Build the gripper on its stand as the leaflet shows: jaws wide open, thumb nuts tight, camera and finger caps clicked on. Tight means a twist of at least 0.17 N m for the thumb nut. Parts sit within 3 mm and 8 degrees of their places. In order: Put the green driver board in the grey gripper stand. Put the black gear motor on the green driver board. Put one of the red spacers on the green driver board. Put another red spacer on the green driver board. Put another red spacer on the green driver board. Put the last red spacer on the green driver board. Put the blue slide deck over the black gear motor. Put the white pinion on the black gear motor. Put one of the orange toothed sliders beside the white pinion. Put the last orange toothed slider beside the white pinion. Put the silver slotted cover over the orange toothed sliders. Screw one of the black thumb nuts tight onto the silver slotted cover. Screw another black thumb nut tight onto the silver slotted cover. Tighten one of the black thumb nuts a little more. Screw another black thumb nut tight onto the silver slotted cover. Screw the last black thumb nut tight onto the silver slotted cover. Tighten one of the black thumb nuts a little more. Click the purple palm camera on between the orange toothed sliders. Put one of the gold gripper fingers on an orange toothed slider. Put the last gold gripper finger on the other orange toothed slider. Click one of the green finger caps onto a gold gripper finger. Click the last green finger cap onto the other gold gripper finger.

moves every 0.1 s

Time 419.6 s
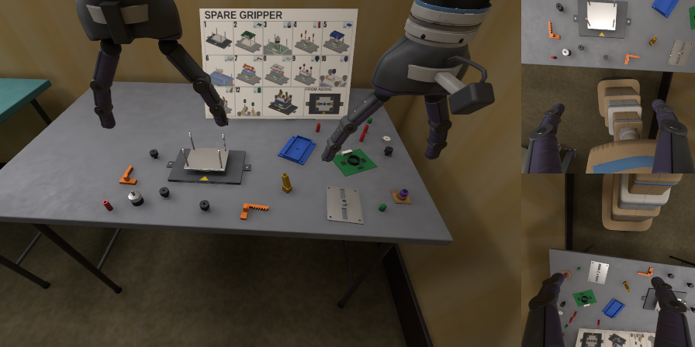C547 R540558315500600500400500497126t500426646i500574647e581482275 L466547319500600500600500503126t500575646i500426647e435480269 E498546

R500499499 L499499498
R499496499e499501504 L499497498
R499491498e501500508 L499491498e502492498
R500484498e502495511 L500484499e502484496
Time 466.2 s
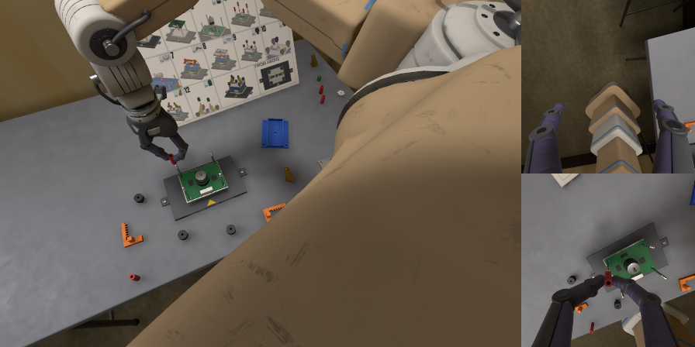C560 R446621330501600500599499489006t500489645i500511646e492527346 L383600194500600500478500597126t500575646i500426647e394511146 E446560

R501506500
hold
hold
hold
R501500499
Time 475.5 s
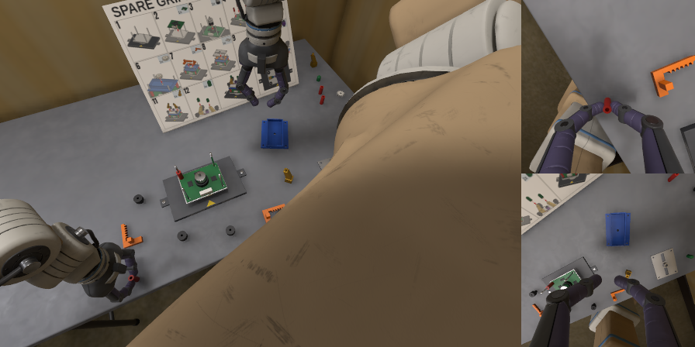C561 R499601354500600500599500489018t500482646i500517646e550516359 L427648268500600500500500600006t500511646i500488646e407544230 E446560

Lt500486493i500521490
Lt500486494i500520491
hold
L500497498
L501488496
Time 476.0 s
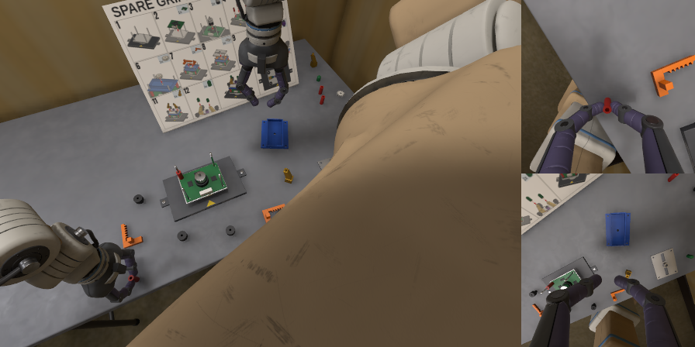C561 R499601354500600500599500489018t500482646i500517646e550516359 L427647268500600500500500600006t500510646i500488646e407544230 E446560

L503478491
L506475478
L510476466e485480486
L512479461
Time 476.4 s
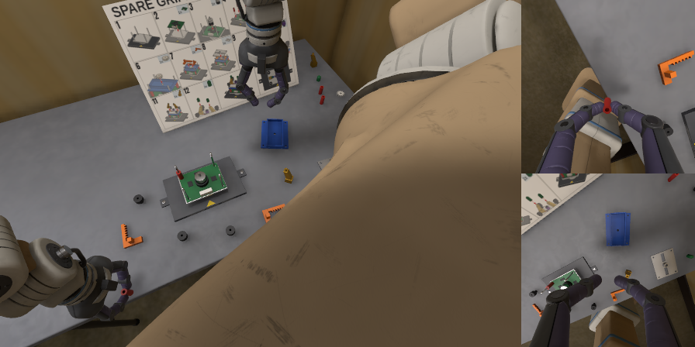C561 R499601354500600499599500489018t500482646i500517646e550517359 L430638258499600501500499600006t500510646i500488646e402537226 E446560

L511482464
L509487472
L506491480
L503494488
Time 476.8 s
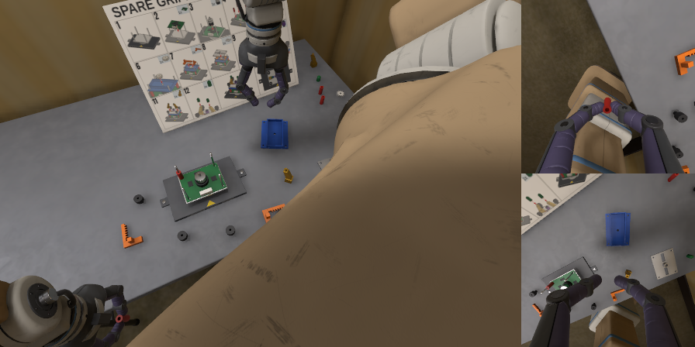C560 R499601354500600500599500489018t500482646i500517646e550517359 L433633248500600501500499600006t500510646i500488646e398533222 E446560

hold
hold
hold
B501497495
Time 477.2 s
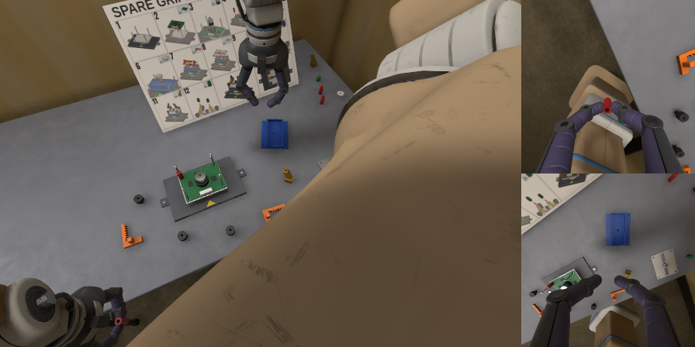C560 R499601354500600500599500489018t500482646i500517646e549517359 L433633248500600500500500600006t500510646i500488646e398533221 E446560

B502489482
B504478464
B505469449
B506463440
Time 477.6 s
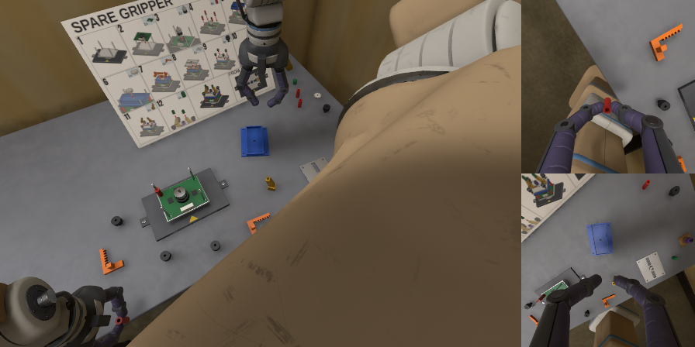C560 R500601355500600500599500489018t500482646i500517646e547517359 L433633248500600500500500600006t500510646i500488646e398533218 E446560

B507462438
B506465443
B505472455
B503484474
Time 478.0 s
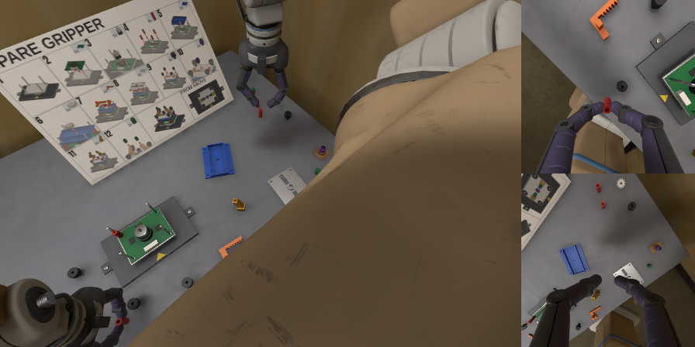C561 R499601353500600499599500489018t500482646i500517646e547516358 L433633247500600500500500600006t500510646i500488646e397532218 E446560

hold
hold
hold
L502499501
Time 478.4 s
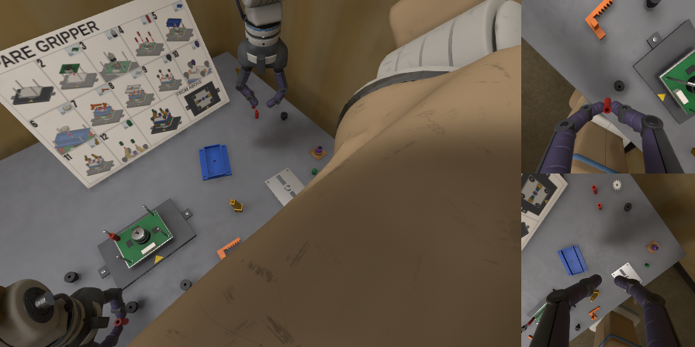C560 R499601354500600500599500489018t500482646i500517646e550516360 L433633248500600500500500600006t500510646i500488646e398533221 E446560

hold
hold
hold
hold
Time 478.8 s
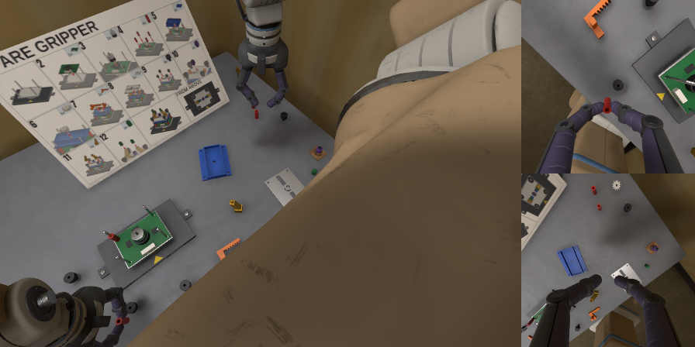C560 R499601354500600500599500489018t500482646i500517646e549517359 L433633248500600500500500600006t500510646i500488646e398533221 E446560

L497493511500498500500
L493486524500496500500
L490480535500494500500
L488477541500493500500
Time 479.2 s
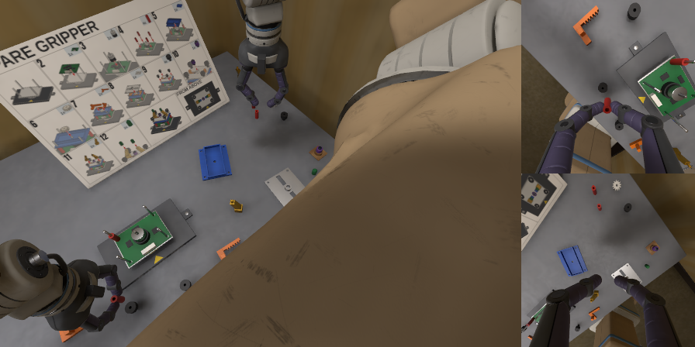C560 R499601354500600500599500489018t500482646i500517646e550517359 L430627259500600500493500600006t500510646i500488646e400529224 E446560

L487476543500493500500
L488478540501493500500
L491487529501495501500
L495495519501497501500
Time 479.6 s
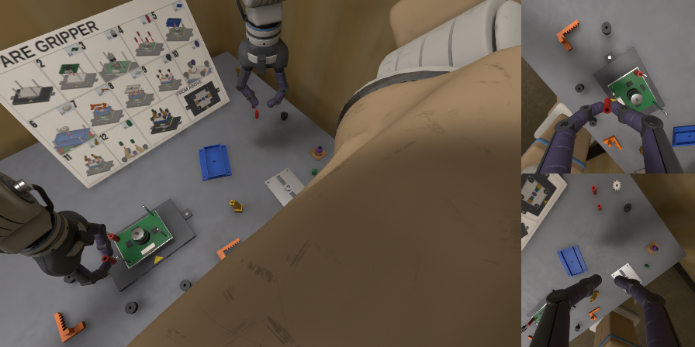C561 R499601354500600500599500489018t500482646i500517646e549517359 L425620274500600499485501599006t500510646i500488646e406525229 E446560

L498499509
hold
hold
hold
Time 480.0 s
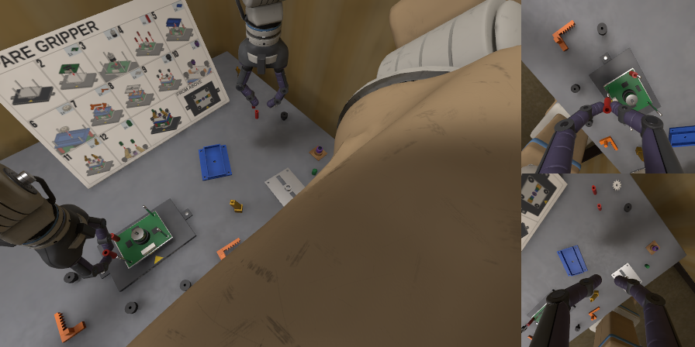C561 R499601354500600500599500489018t500482646i500517646e549516359 L425621276500600500484500599006t500510646i500488646e408526231 E446560

hold
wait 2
L499504499
L499508500499500499500
L500506499
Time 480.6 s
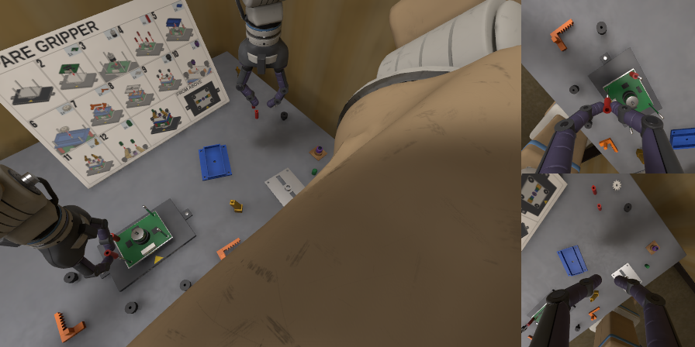C561 R499601354500600500599500489018t500482646i500517646e549516359 L425623276500600499484501599006t500510646i500488646e408527231 E446560

hold
L500499498
hold
hold
L501501499
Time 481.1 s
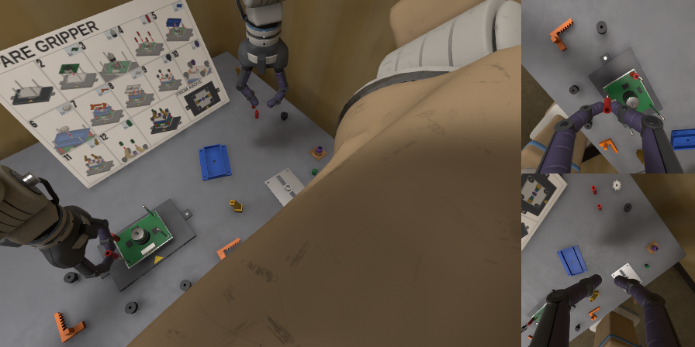C561 R499601354500600500599500489018t500482646i500517646e549517359 L425623276500600499484501599006t500510646i500488646e408528231 E446560

L501503499
L501504498
L500504498
L500504499
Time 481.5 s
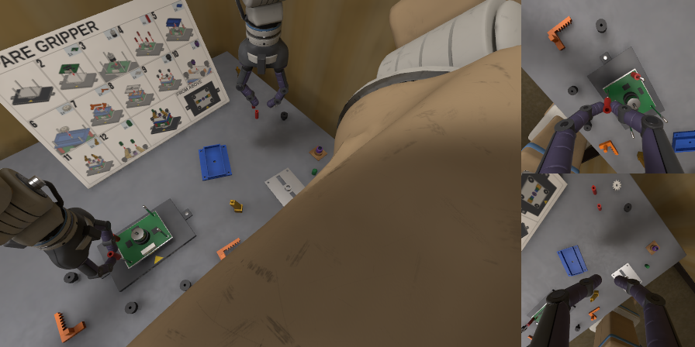C561 R499601354500600500599500489018t500482646i500517646e549517359 L425625276500600499485501599006t500510646i500488646e408529232 E446560

L500503499
hold
L501500498
hold
